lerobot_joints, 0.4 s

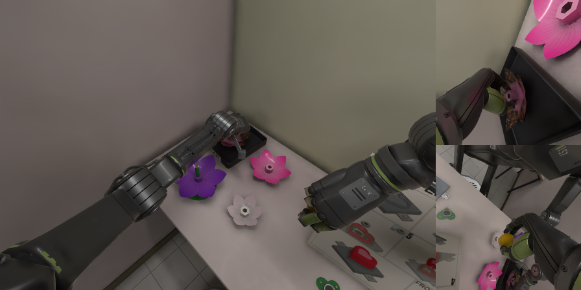R joints 82 69 -77 136 108 -70 -74, 305 -167 1020, 39 7 -92, -63 74 -21, 28, tips 15 26 124, 24 69 125, 6 69 126, -10 43 56, -22 41 51. L joints 50 -2 -45 48 16 -45 -21, 679 18 819, 39 31 -87, -64 77 0, 11, tips 15 -28 124, 15 -63 125, 7 -45 63, -11 -43 56, -22 -42 51. Torso joints 452. Base. Head 7 49. Camera 101 7 1418, 65 8 -75, 12 -99 0
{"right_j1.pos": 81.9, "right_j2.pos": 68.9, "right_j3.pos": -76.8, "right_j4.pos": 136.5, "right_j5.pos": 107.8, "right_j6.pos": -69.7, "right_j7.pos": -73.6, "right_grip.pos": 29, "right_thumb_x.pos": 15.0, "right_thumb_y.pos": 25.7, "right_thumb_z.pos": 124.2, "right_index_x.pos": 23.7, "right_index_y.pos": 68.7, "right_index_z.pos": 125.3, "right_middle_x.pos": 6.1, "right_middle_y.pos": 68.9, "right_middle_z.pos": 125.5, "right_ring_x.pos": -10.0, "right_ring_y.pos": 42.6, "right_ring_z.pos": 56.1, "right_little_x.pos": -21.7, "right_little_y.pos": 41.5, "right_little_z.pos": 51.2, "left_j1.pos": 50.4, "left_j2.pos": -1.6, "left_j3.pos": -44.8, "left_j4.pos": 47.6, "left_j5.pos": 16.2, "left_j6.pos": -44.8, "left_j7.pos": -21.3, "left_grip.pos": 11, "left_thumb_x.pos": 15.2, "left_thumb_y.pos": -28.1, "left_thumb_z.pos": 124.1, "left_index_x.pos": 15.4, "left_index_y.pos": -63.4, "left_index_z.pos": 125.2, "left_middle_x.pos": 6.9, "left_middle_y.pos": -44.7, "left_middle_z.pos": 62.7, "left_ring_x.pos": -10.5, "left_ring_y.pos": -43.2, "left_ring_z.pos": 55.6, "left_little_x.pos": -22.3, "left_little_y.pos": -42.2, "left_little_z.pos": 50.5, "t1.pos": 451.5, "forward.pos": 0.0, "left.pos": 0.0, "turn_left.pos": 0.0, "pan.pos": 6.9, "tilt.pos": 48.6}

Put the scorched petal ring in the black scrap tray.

{"right_j1.pos": 81.9, "right_j2.pos": 68.9, "right_j3.pos": -76.8, "right_j4.pos": 136.5, "right_j5.pos": 107.8, "right_j6.pos": -69.7, "right_j7.pos": -73.7, "right_grip.pos": 14, "right_thumb_x.pos": 16.0, "right_thumb_y.pos": 37.3, "right_thumb_z.pos": 121.2, "right_index_x.pos": 22.7, "right_index_y.pos": 62.7, "right_index_z.pos": 123.3, "right_middle_x.pos": 6.1, "right_middle_y.pos": 63.8, "right_middle_z.pos": 124.5, "right_ring_x.pos": -10.0, "right_ring_y.pos": 42.3, "right_ring_z.pos": 56.2, "right_little_x.pos": -20.9, "right_little_y.pos": 40.6, "right_little_z.pos": 51.8, "left_j1.pos": 51.3, "left_j2.pos": -1.0, "left_j3.pos": -48.8, "left_j4.pos": 45.5, "left_j5.pos": 18.1, "left_j6.pos": -42.1, "left_j7.pos": -19.0, "left_grip.pos": 9, "left_thumb_x.pos": 15.2, "left_thumb_y.pos": -27.8, "left_thumb_z.pos": 124.1, "left_index_x.pos": 15.5, "left_index_y.pos": -63.2, "left_index_z.pos": 125.3, "left_middle_x.pos": 6.9, "left_middle_y.pos": -44.7, "left_middle_z.pos": 62.7, "left_ring_x.pos": -10.7, "left_ring_y.pos": -43.4, "left_ring_z.pos": 55.4, "left_little_x.pos": -21.7, "left_little_y.pos": -41.7, "left_little_z.pos": 51.0, "t1.pos": 451.9, "forward.pos": 0.0, "left.pos": -0.1, "turn_left.pos": 0.0, "pan.pos": 6.9, "tilt.pos": 48.6}
